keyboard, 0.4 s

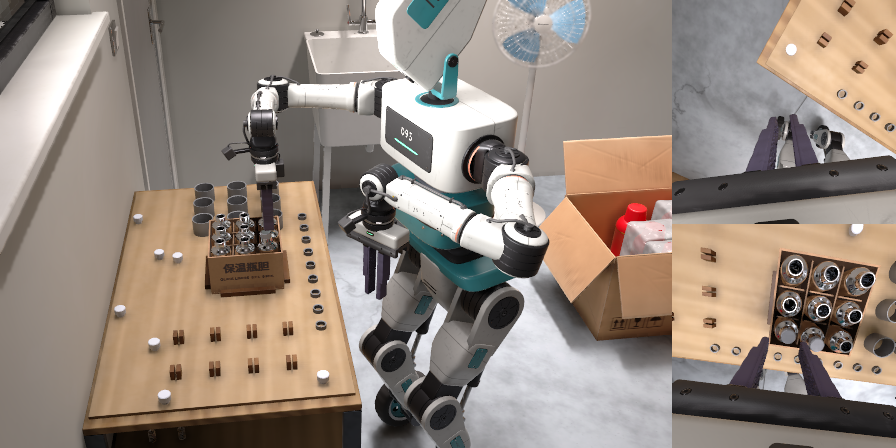R -168 942 1592, 1 100 0, -13 0 99, 48. L 84 938 1291, 0 100 0, -75 0 67, 20. Base. Camera 1145, 0 51 86, 100 0 0

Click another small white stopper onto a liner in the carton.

R> d1 s1 B 0 0 4.8
